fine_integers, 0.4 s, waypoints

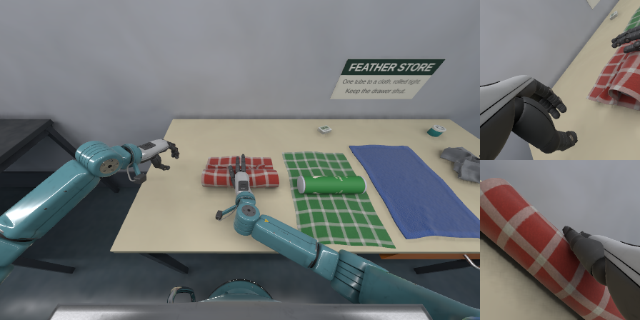R 511 -1 812, 55 1 -83, 83 0 55, 29, tips 55 104 73, 27 143 97, 4 153 102. L 524 254 928, 24 -11 -97, -87 41 -26, 34, tips 15 -22 124, 21 -72 125, 4 -71 125. Base. Head 0 49. Camera 142 0 1372, 66 0 -75, 0 -100 0
51142,-114,81195,18906,18925,5749,2876,5498,10444,7325,2690,14292,9673,443,15348,10207,52436,25414,92752,-16011,25136,-3308,3412,1506,-2244,12405,2120,-7162,12503,419,-7150,12519,0,0,0,22,8512

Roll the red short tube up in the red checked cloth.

51154,-153,81246,18902,18938,5648,2985,5567,10386,7393,2689,14278,9706,443,15363,10190,52476,25419,92714,-16015,25141,-3306,3423,1513,-2293,12399,2117,-7169,12501,425,-7078,12513,1,1,0,27,8511
